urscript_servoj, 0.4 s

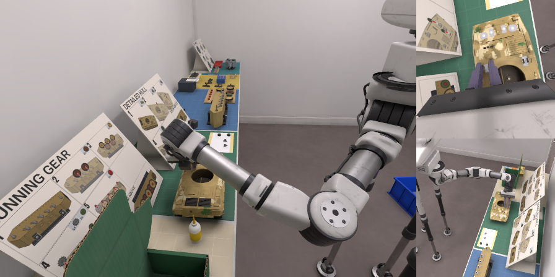R joints -54 72 70 90 80 89 55, 790 -11 81, 1 -58 -82, -100 -1 -1, 15. Torso joints 528. Camera 659 581 528, 10 -86 -50, -99 -9 -4
servoj([-0.9371, 1.2547, 1.2221, 1.5692, 1.3904, 1.5544, 0.9577])
rq_move(220)
set_torso([0.528])

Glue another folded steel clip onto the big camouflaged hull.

servoj([-0.9503, 1.2649, 1.2194, 1.7041, 1.4296, 1.4758, 0.7185])
rq_move(206)
